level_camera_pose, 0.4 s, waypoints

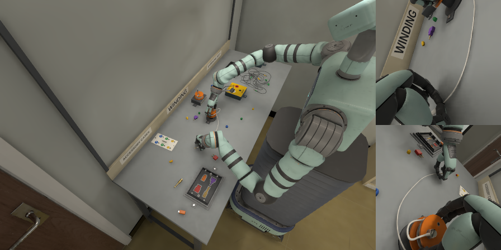R 111 848 799, 0 100 1, -59 1 -80, 47, tips 13 9 105, 18 68 106, 4 68 106. L 29 902 585, -23 96 -12, 46 0 -89, 0, tips 15 -32 89, 16 -45 91, 6 -38 53. Base. Camera 906, -3 77 64, 100 3 0
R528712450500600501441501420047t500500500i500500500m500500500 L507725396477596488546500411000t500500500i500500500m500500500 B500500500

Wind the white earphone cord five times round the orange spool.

R528712450500600501441501420032t500504500i500498500 L507721396477596488546500411000t500499500i500501500m500501503
